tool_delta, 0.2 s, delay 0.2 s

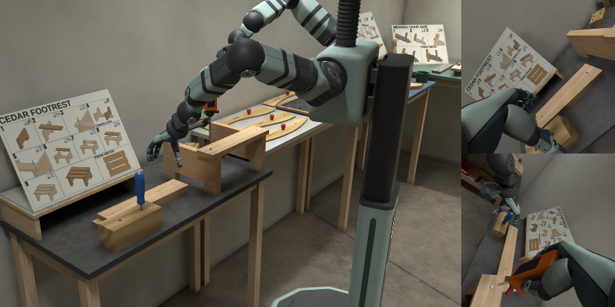R -60 464 1634, -1 100 0, -96 -1 -28, 36, tips 12 15 104, 18 63 106, 4 64 105, -11 64 102. L -185 614 1426, -1 100 0, 83 1 -55, 81, tips 12 11 103, 18 -89 104, 3 -89 105, -11 -90 102. Base. Camera 832, 1 38 92, 100 -2 0

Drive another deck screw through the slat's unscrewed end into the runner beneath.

R494499499500500501485t503537486i499479494m500489497r500495499 L500500500t500500500i500500500m500500500r500500500 B500500500
